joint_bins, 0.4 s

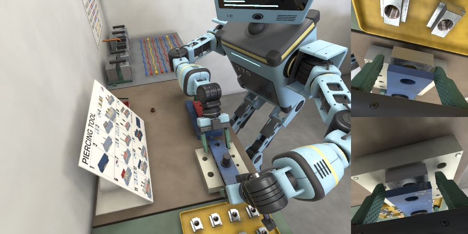R joints 118 -4 -88 79 -103 59 17, 510 213 56, 19 52 -83, -93 36 1, 77. L joints 123 52 -95 60 -56 94 -103, 574 381 56, -19 -50 -85, 93 -36 0, 77. Torso joints 333. Camera 885 596 681, -36 -66 -66, -85 53 -7

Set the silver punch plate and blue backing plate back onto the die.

127 127 128 127 128 128 127 87 128 128 128 129 128 127 128 86 128
